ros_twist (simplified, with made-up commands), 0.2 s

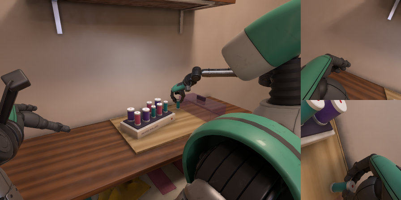R 662 -303 74, 16 -32 -93, 91 42 1, 14, tips 16 32 124, 24 61 125, 6 61 125, -10 40 61, -21 40 55. L 450 409 260, 49 -73 -48, -87 -43 -24, 96, tips 15 12 123, 21 -106 124, 4 -106 125, -13 -107 122, -28 -104 102. Base. Camera -8 452 452, 73 -59 -35, -63 -78 -1

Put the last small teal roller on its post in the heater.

right_twist: {linear: {x: -0.004, y: 0.015, z: 0.162}, angular: {x: 0.02, y: 0.02, z: 0.02}}
right_gripper: {position: 0.000}
right_thumb: {thumb_x: 0.000, thumb_y: 0.000, thumb_z: 0.000}
right_index: {index_x: 0.000, index_y: 0.000, index_z: 0.000}
right_middle: {middle_x: 0.000, middle_y: 0.000, middle_z: 0.000}
right_ring: {ring_x: 0.000, ring_y: 0.000, ring_z: -0.007}
right_little: {little_x: -0.003, little_y: -0.002, little_z: -0.006}
left_twist: {linear: {x: 0.000, y: 0.000, z: 0.000}, angular: {x: 0.00, y: 0.00, z: 0.00}}
left_gripper: {position: 0.096}
left_thumb: {thumb_x: 0.000, thumb_y: 0.000, thumb_z: 0.000}
left_index: {index_x: 0.000, index_y: 0.000, index_z: 0.000}
left_middle: {middle_x: 0.000, middle_y: 0.000, middle_z: 0.000}
left_ring: {ring_x: 0.000, ring_y: 0.000, ring_z: 0.000}
left_little: {little_x: 0.000, little_y: 0.000, little_z: 0.000}
cmd_vel: {linear: {x: 0.000, y: 0.000}, angular: {z: 0.00}}
